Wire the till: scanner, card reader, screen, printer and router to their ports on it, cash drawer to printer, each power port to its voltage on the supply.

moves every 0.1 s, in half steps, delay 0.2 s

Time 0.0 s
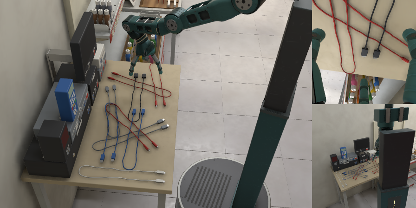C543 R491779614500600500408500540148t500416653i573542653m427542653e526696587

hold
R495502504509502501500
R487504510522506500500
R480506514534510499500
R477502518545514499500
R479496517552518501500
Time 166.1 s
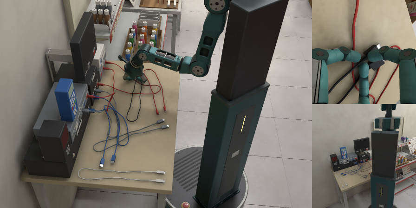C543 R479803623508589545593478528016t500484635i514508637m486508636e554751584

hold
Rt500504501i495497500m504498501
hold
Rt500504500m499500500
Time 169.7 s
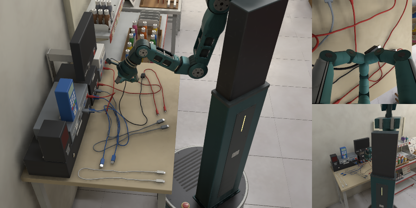C543 R466777587481588543570482569001t500495637i508504635m490506636e550751580

R462460362503428503500
R461470360506426504500
R462478362506426504500
R462488367504428505500
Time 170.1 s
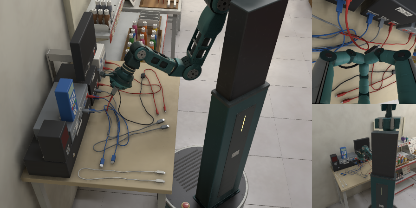C543 R457768558460586531529480594001t500495637i508504635m490506636e542748574

R460500374503432503500
R462518388503440501500
R463530403501448497500
R463538429500460496500
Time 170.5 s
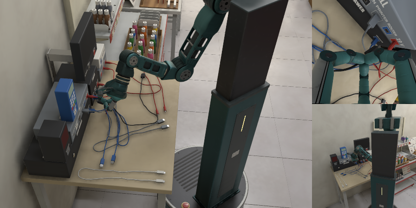C543 R449767531447584511481476595001t500495637i508504635m490506636e531744566

R462538453499472496500
R461526479499486498500
R462510496
R474500504
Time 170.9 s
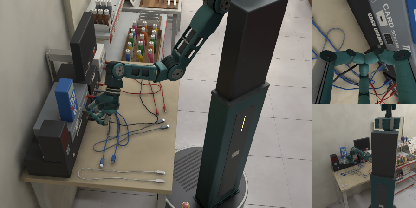C543 R441774516448585497457476587001t500495637i508504635m490506636e522738561

Rt500517486i484491485m521488482
Rt500515488i486492488m518489485
hold
Ri486492487
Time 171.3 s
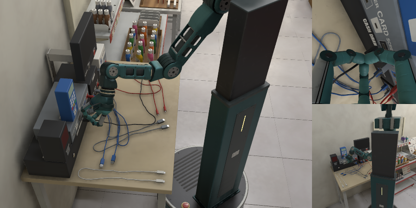C543 R436774517448585497456476587001t500495638i508504635m490506636e518735560

R495502504496498500500m519489484
R492502507493498499500
R490502508495500498500
R491500504
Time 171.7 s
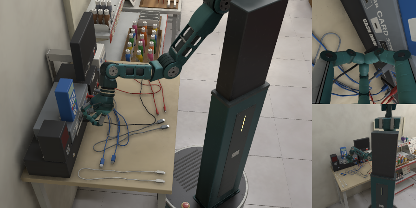C543 R436775517448585495455478587001t500495638i508504635m490506637e518735560

R492500501
R494500500
R494498500
R492498501t500517485i484491484m521488481
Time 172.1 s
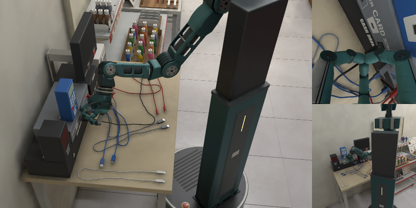C543 R435775518449586494455480587001t500495638i508504635m490506637e516734561

Rt500518484i482489482m523487479
Rt500520481i480488479m524486476
R491498499
hold
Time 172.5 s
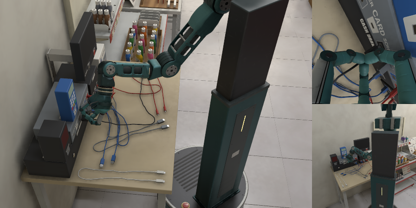C543 R435775518449586494455480587001t500495638i507504635m490506637e516734561

hold
R499496498
R506494498
hold
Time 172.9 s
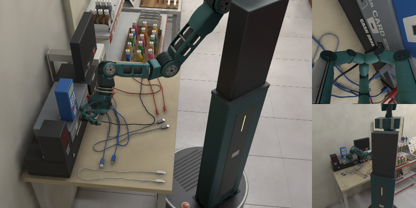C543 R435775518449586494455480587001t500495638i507504635m490506636e516734561

R500500500t500517485i483490484m521488481
R496498500t500515487i486492487m519489484
R494498500
R492498501
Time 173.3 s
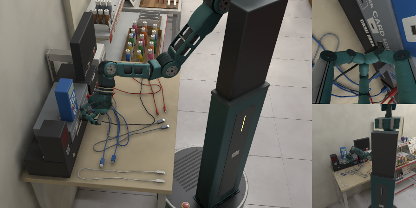C543 R435774518449586494456479587001t500495638i507504635m490506637e516734561

R492500501
Rt500517485i484491484m521488481
Rt500519484i482489482m523487479
Rt500520482i480488479m524486476
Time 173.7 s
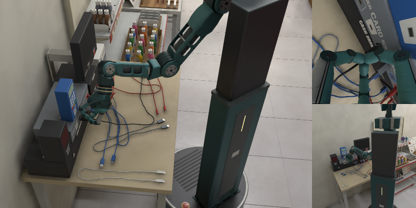C543 R434774517449586494455479587001t500495638i507504635m490506637e515734561

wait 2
R496500501503502507500
R496500501505506517500
R496500501506508521500
R496500501507508523500
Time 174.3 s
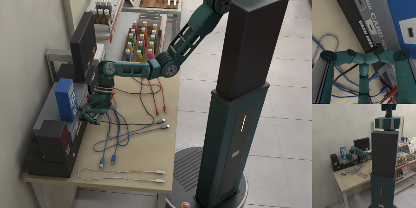C543 R434774517448585495456478587001t500495638i507504635m490506637e516734560

R496500500507508523500
R496500501507508523500
R496500501506508521500
R494498502508506520500
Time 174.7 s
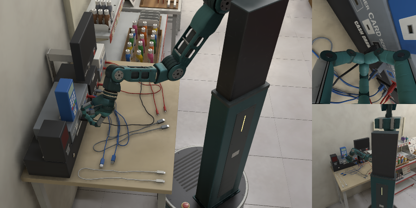C543 R434774517435576502465468588001t500495638i507504635m490506637e523738560

R493500503505504513500
R491500504
R484498504
R480496504
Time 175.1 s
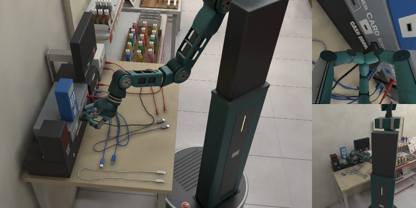C543 R434774517427568508473460587000t500495638i507504635m490506636e527741560

R476494505
R474496506
R473496507
R471494507
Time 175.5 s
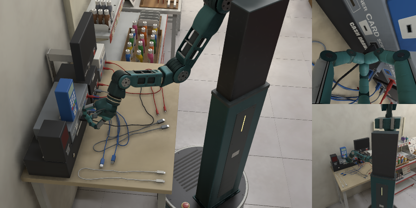C543 R433774517427568508473460587000t500495638i507504635m490506636e526740559

R471496507
Rm525486476
R473496507
R474496506
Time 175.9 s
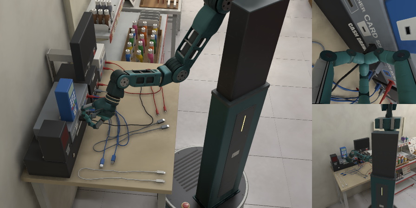C543 R432774518428568508472460587001t500495637i507504635m489506636e525739559

R483498505500502504500
R492500501
R498502501
R503502501
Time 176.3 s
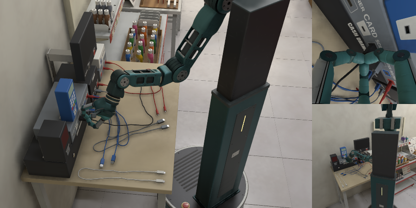C543 R432774518427568508473460588001t500495637i507504635m489506636e526740559

hold
R499500503
Rt500518485i483490483m521488481
R498498501t500516486i485491485m520488483
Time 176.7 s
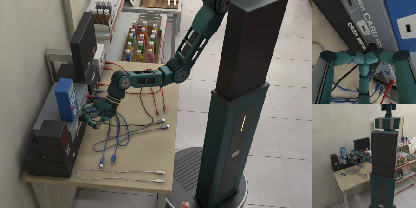C543 R432774518426567509474460588000t500495638i507504635m490506637e527740560

Rt500518484i483490482m522487480
Rt500517486i485491485m520488483
Ri484491484m521488482
R500500500t500510490i489494489m515491487
